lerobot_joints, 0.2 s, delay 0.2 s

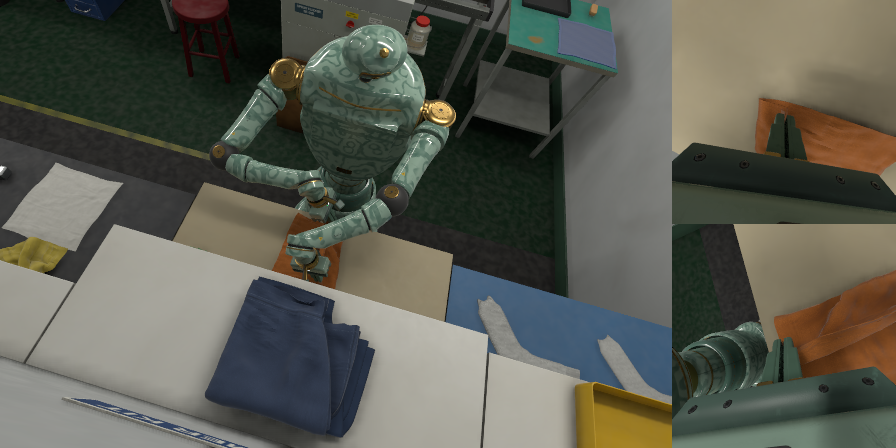R joints 74 28 -82 121 91 -84 29, 372 17 66, 1 45 -90, 100 -7 -3, 3. L joints 95 -8 -105 47 119 -110 91, 581 27 50, 3 32 -95, 0 -95 -32, 2. Torso joints 273. Base. Camera 974 73 1198, -46 -3 -89, -26 96 10
{"right_j1.pos": 74.0, "right_j2.pos": 28.0, "right_j3.pos": -82.4, "right_j4.pos": 121.2, "right_j5.pos": 91.4, "right_j6.pos": -84.1, "right_j7.pos": 29.0, "right_grip.pos": 2, "left_j1.pos": 94.6, "left_j2.pos": -7.6, "left_j3.pos": -104.6, "left_j4.pos": 46.5, "left_j5.pos": 118.9, "left_j6.pos": -109.8, "left_j7.pos": 90.8, "left_grip.pos": 2, "t1.pos": 272.8, "forward.pos": 0.0, "left.pos": 0.0, "turn_left.pos": 0.0}

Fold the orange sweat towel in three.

{"right_j1.pos": 64.1, "right_j2.pos": 34.8, "right_j3.pos": -79.1, "right_j4.pos": 121.7, "right_j5.pos": 84.2, "right_j6.pos": -72.4, "right_j7.pos": 15.9, "right_grip.pos": 0, "left_j1.pos": 91.2, "left_j2.pos": -14.8, "left_j3.pos": -106.9, "left_j4.pos": 35.3, "left_j5.pos": 116.0, "left_j6.pos": -110.9, "left_j7.pos": 88.0, "left_grip.pos": 0, "t1.pos": 272.8, "forward.pos": 0.0, "left.pos": 0.0, "turn_left.pos": 0.0}
